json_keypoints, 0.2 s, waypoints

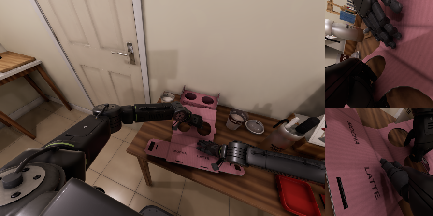R 438 -82 1, -10 -10 -99, 74 66 -14, 26, tips 47 87 62, 22 119 80, 4 132 82, -15 122 82, -34 104 70. L 589 19 24, 49 0 -87, 0 100 0, 7, tips 15 -25 91, 15 -53 91, 5 -37 61, -8 -34 55, -18 -32 50. Base. Head 22 45. Camera 126 31 599, 65 27 -71, 38 -93 0
{"right": {"points": [450.4, -70.0, 119.8, 421.2, -96.6, 4.2, 454.8, -66.6, -2.2], "thumb": [47.1, 87.4, 62.1], "index": [22.4, 119.2, 80.1], "middle": [3.6, 131.8, 81.9], "ring": [-15.1, 121.9, 82.0], "little": [-33.7, 104.5, 70.3]}, "left": {"points": [530.0, 19.0, 128.2, 589.0, 32.9, 23.8, 589.0, 6.1, 23.6], "thumb": [14.8, -25.2, 90.9], "index": [14.8, -52.6, 91.2], "middle": [5.3, -36.5, 61.4], "ring": [-7.9, -33.6, 55.0], "little": [-18.0, -32.5, 49.9]}, "base": [0.0, 0.0, 0.000], "head": [0.388, 0.792]}

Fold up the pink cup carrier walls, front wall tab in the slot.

{"right": {"points": [453.6, -68.6, 109.1, 423.5, -94.6, -5.1, 445.9, -74.8, -11.4], "thumb": [46.4, 86.6, 62.5], "index": [22.4, 120.2, 81.1], "middle": [1.6, 108.8, 101.9], "ring": [-14.1, 120.9, 82.0], "little": [-33.8, 104.6, 70.4]}, "left": {"points": [546.2, 18.5, 128.1, 592.0, 31.5, 17.2, 592.0, 6.0, 17.2], "thumb": [14.1, -26.7, 90.5], "index": [14.0, -52.9, 91.6], "middle": [5.3, -36.7, 62.7], "ring": [-7.9, -33.7, 55.3], "little": [-17.7, -32.5, 49.8]}, "base": [0.1, 0.0, 0.000]}
